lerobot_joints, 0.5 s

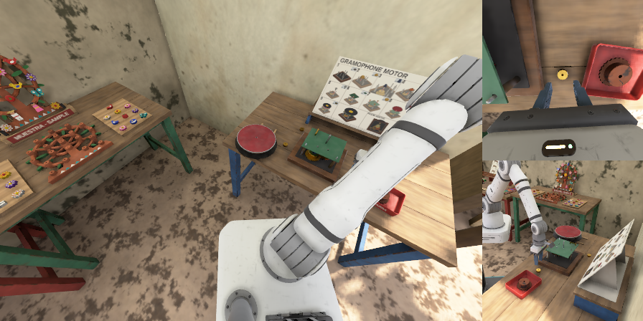R joints 53 37 107 0 36 -20, 373 -415 86, 0 0 -100, -55 -84 0, 42. Torso joints 539. Base. Camera -3 147 740, 58 -2 -81, -4 -100 0
{"j1.pos": 53.0, "j2.pos": 37.1, "j3.pos": 106.7, "j4.pos": 0.0, "j5.pos": 36.5, "j6.pos": -19.8, "grip.pos": 38, "t1.pos": 539.1, "forward.pos": 0.0, "left.pos": 0.0, "turn_left.pos": 0.0}

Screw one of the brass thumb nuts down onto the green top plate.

{"j1.pos": 53.0, "j2.pos": 42.0, "j3.pos": 106.6, "j4.pos": 0.0, "j5.pos": 31.5, "j6.pos": -19.8, "grip.pos": 38, "t1.pos": 539.1, "forward.pos": 0.3, "left.pos": 0.0, "turn_left.pos": 0.0}
